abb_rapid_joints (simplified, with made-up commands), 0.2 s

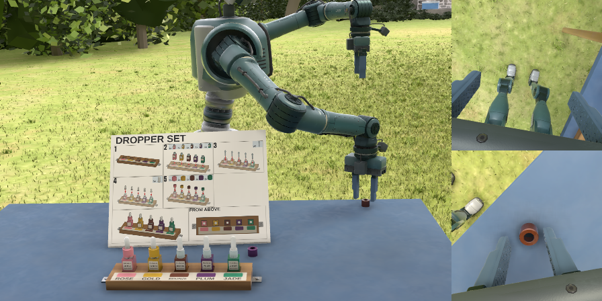R joints 47 53 -72 95 -116 76 -18, 432 -287 32, 0 0 -100, 86 -50 0, 42. L joints 108 23 -95 91 -73 92 -112, 461 62 350, 0 0 -100, 0 -100 0, 110. Torso joints 477. Base. Camera 187 -1943 612, -9 96 -25, 100 8 -4
T_ROB_R: MoveAbsJ [47.5,52.9,-71.5,95.1,-116.2,76.1,-18.4], v10, fine, tool0;
T_ROB_R: g_MoveTo 41.7;
T_ROB_L: MoveAbsJ [107.9,23.0,-94.5,91.1,-73.5,92.2,-112.2], v10, fine, tool0;
T_ROB_L: g_MoveTo 110.0;
Set_torso [477.1];
Set_base [0.0,0.0,0.0];

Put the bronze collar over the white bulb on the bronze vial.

T_ROB_R: MoveAbsJ [46.6,52.2,-71.9,93.4,-117.0,74.6,-19.0], v60, fine, tool0;
Set_base [-0.1,0.0,0.0];
